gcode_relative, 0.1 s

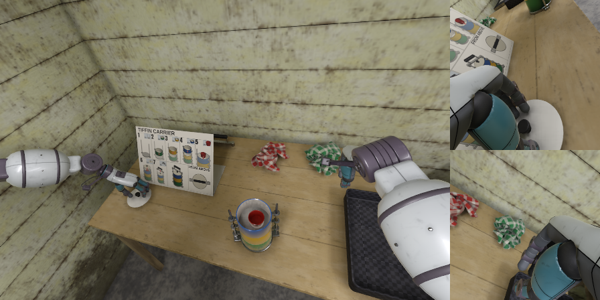R 767 -362 256, 0 0 -100, 99 10 0, 16, tips 22 40 153, 30 76 155, 6 76 154. L 509 481 34, -1 0 -100, -51 86 1, 50, tips 21 -23 153, 30 -93 155, 6 -93 154. Base. Camera 255 -301 858, 57 43 -70, 47 -87 -15

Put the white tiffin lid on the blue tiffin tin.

T1 G91 G1 X0.0 Y0.0 Z0.0 A0.0 B0.0 C0.0 S15.9
T2 G91 G1 X0.0 Y0.0 Z0.0 A0.0 B0.0 C0.0 S47.6
T2 M100 (thumb) -0.1 -3.2 0.0
T2 M100 (index) 0.0 2.3 0.0
T2 M100 (middle) 0.0 1.4 0.7
